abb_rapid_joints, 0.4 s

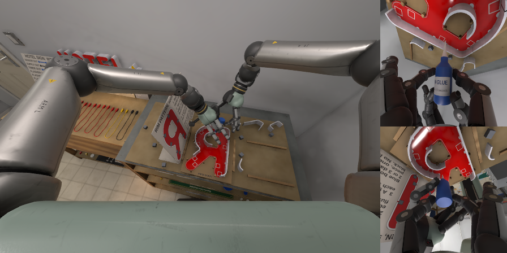R joints 105 32 -119 84 -67 46 -83, 513 -154 232, -39 35 -85, -70 -72 2, 32, tips 0 -25 145, 23 83 143, 0 25 147, -23 77 145. L joints 92 15 -110 93 -35 13 3, 501 -142 190, -8 -61 -79, 97 12 -19, 27, tips 0 24 145, 23 -91 138, 0 -21 146, -23 -92 138. Torso joints 894. Base. Head 0 55. Camera 129 -1 729, 57 0 -82, 0 -100 0
T_ROB_R: MoveAbsJ [104.7,31.9,-119.4,83.5,-67.5,46.3,-83.2], vmax, fine, tool0;
T_ROB_R: g_MoveTo 32.0;
T_ROB_R: Set_thumb [0.0,-25.0,144.7];
T_ROB_R: Set_index [23.0,83.4,143.5];
T_ROB_R: Set_middle [0.0,24.8,146.8];
T_ROB_R: Set_ring [-23.0,77.1,144.8];
T_ROB_L: MoveAbsJ [92.1,15.0,-109.6,92.7,-34.5,12.7,3.0], vmax, fine, tool0;
T_ROB_L: g_MoveTo 27.4;
T_ROB_L: Set_thumb [0.0,24.0,144.5];
T_ROB_L: Set_index [23.0,-91.2,138.0];
T_ROB_L: Set_middle [0.0,-21.1,146.2];
T_ROB_L: Set_ring [-23.0,-92.2,137.7];
Set_torso [893.7];
Set_base [0.0,0.0,0.0];
Set_head [0.0,55.0];

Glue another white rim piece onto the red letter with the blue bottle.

T_ROB_R: MoveAbsJ [107.0,31.2,-120.4,81.6,-69.5,49.0,-85.4], vmax, fine, tool0;
T_ROB_R: g_MoveTo 46.5;
T_ROB_R: Set_thumb [0.0,-33.1,144.7];
T_ROB_R: Set_index [23.0,93.9,136.6];
T_ROB_R: Set_middle [0.0,31.9,146.8];
T_ROB_R: Set_ring [-23.0,94.9,135.6];
T_ROB_L: MoveAbsJ [92.1,15.0,-109.6,92.8,-34.5,12.7,3.0], vmax, fine, tool0;
T_ROB_L: g_MoveTo 12.8;
T_ROB_L: Set_thumb [0.0,16.0,142.1];
T_ROB_L: Set_index [23.0,-80.0,144.4];
T_ROB_L: Set_middle [0.0,-8.4,142.0];
T_ROB_L: Set_ring [-23.0,-80.7,144.2];
